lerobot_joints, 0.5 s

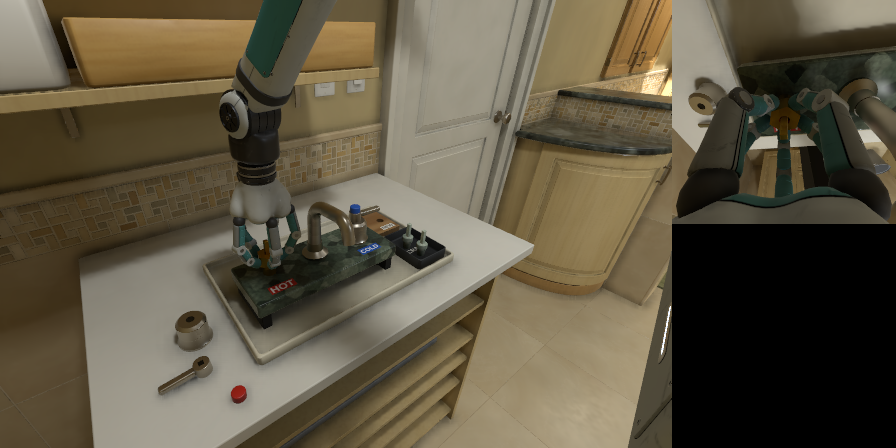R joints -8 54 88 1 38 166, 646 82 111, 0 1 -100, -94 -35 0, 31, tips 0 -23 146, 22 -7 146, 13 19 146, -14 19 147, -23 -7 147. Torso joints 861. Base. Camera 205 346 469, 61 -61 -51, -71 -71 0
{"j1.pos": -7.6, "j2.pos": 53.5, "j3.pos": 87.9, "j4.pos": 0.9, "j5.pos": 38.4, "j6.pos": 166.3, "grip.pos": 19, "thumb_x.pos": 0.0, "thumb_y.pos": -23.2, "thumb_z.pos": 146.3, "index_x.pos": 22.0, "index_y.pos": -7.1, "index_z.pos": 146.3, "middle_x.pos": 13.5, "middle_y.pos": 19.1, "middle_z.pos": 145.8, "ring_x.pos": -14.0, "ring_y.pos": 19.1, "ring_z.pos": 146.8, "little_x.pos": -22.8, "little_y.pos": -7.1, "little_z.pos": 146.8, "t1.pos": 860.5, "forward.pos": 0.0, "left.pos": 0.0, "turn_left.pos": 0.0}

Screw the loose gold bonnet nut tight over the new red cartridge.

{"j1.pos": -7.8, "j2.pos": 53.6, "j3.pos": 87.7, "j4.pos": 0.0, "j5.pos": 38.6, "j6.pos": 161.5, "grip.pos": 21, "thumb_x.pos": 0.0, "thumb_y.pos": -24.2, "thumb_z.pos": 146.3, "index_x.pos": 24.0, "index_y.pos": -7.4, "index_z.pos": 146.2, "middle_x.pos": 14.9, "middle_y.pos": 20.3, "middle_z.pos": 145.8, "ring_x.pos": -15.0, "ring_y.pos": 20.4, "ring_z.pos": 146.9, "little_x.pos": -24.0, "little_y.pos": -7.2, "little_z.pos": 146.9, "t1.pos": 860.5, "forward.pos": 0.0, "left.pos": 0.0, "turn_left.pos": 0.0}
